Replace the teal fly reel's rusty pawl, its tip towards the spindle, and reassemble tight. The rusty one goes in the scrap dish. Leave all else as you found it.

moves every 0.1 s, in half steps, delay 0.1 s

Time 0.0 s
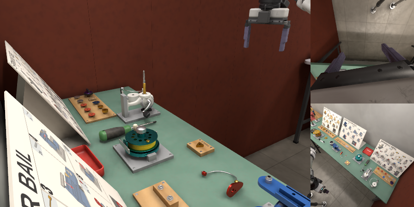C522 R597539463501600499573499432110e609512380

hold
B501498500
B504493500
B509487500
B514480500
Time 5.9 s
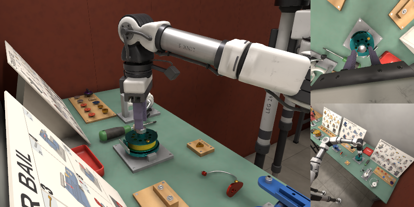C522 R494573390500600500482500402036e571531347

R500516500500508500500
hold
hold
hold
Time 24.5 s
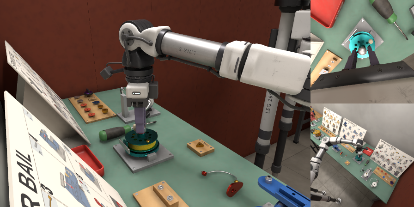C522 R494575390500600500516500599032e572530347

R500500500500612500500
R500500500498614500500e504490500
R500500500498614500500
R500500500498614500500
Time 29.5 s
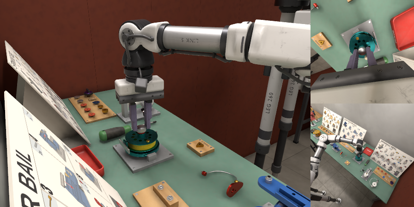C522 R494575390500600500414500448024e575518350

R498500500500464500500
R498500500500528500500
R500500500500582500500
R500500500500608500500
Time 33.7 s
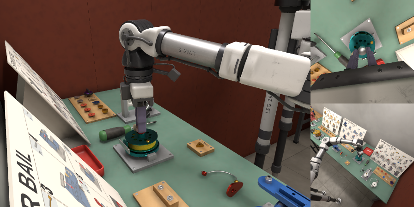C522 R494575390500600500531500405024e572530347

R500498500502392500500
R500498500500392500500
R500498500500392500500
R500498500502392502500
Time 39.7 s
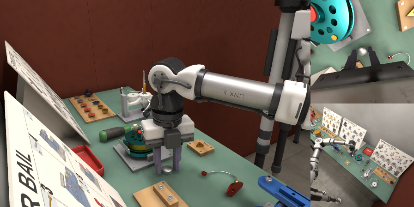C522 R510593370500600500596500526034e593541335

R500470500500508500500
R500446502500518500500
R500424502500528500500
R491410511500534500500
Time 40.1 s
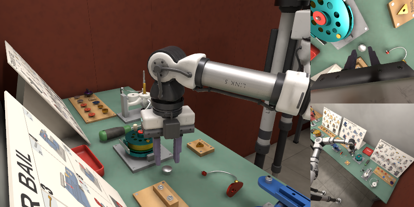C522 R510585370500600500599500517034e593539335

R480408526498536500500e472430526
R462426547498536500500e455434534
R448452566500536500500
R446480568500534500500
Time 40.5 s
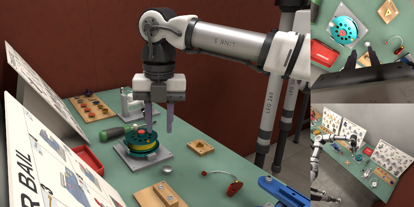C522 R504568377500600500600500491034e587527340

R453496560500534500500
R464500545500536500500
R475500532500536500500
R484500517500526500500
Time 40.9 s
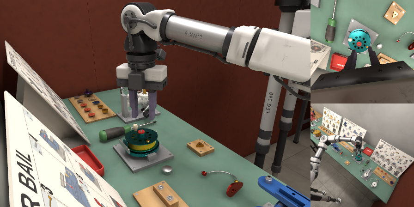C522 R495566388500600500594500466034e574525347

hold
hold
R500502500500500500497
R500512500500500500497
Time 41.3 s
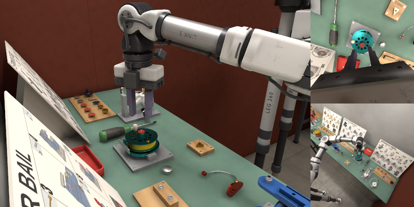C522 R494566390500600500591500458034e572526349

R500526502
R500542500
R498550500
R500546500
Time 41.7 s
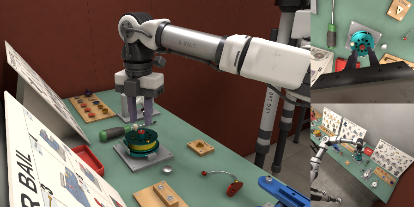C522 R494573390500600500591500458031e572528348

R500536500
R500524500
R500516500
hold
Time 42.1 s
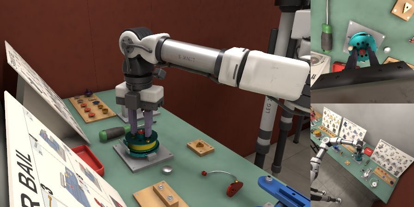C522 R494580390500600500591500458031e572532347

R500502500
R500500500500500500481
hold
hold
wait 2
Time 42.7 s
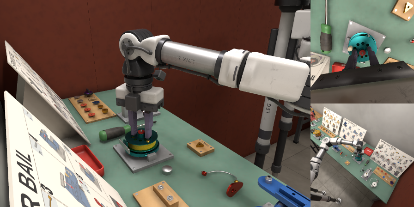C522 R494580390500600500591500458024e572533347

hold
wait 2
R500488500
R500474500
R500452500
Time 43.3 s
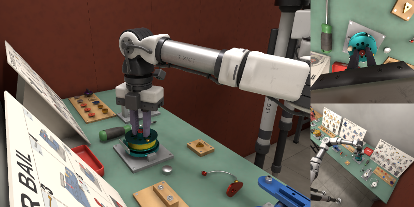C522 R494579390500600500591500458021e572532347

R502438502
R511426511
R526428524
R546452544
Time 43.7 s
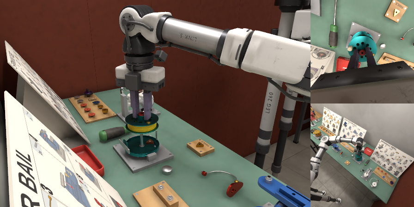C522 R495566391500600500591500458021e572526348

R563482560500500500500
R571498566
R571504566
R565522560
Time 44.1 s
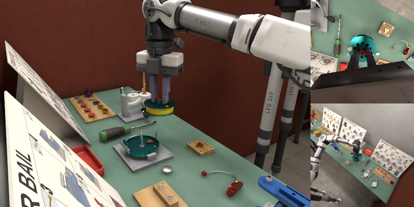C522 R508562404500600500591500458021e576522347

R554544549
R531568531
R511582513
R500578502
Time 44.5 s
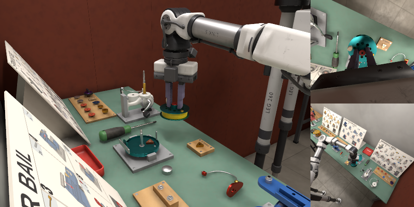C522 R518572412500600500591500458021e577524346

R500562500
R500542500
R500528498
R500514500
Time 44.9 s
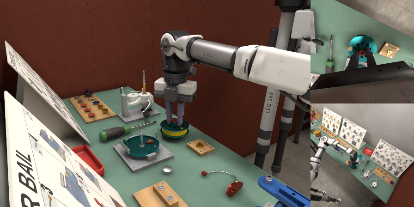C522 R517584412500600500591500458021e576530344

hold
R500500500
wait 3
R500500500
R500502500
R500504500
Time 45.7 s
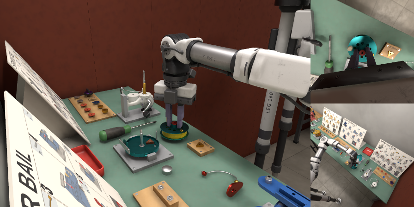C522 R517585412500600500591500458021e576531344

R500506500
R500506500
R500506500
R500500500
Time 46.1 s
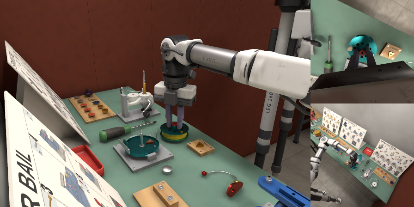C522 R517586412500600500591500458021e576532344

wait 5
R500500500500500500511
hold
hold
hold
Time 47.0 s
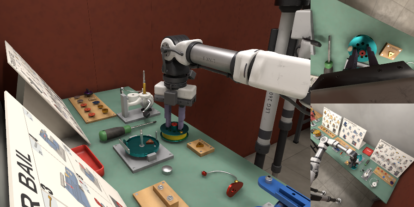C522 R517586412500600500591500458032e576532344

R500492500
R500474500500502500500
R496452496500510500490
R487436487500524500500
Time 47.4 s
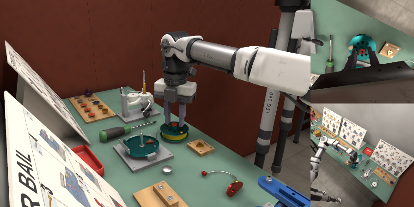C522 R517583412500600500590500457032e577531344

R469440467500534500500
R447464443500538500500
R432492430500540500500
R430512428498540500500
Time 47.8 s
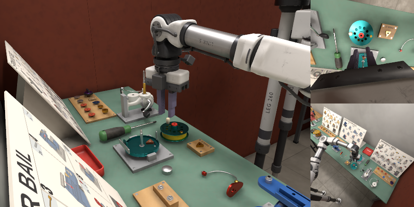C522 R509573403500600500577500437022e577528345

R443528443498538500500
R467546465498538502500
R487554485500532502500
R496546496500520500500
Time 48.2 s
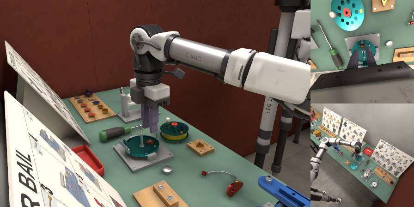C522 R499580394500600500557500418022e574534345

R498528500
R500512500
hold
hold
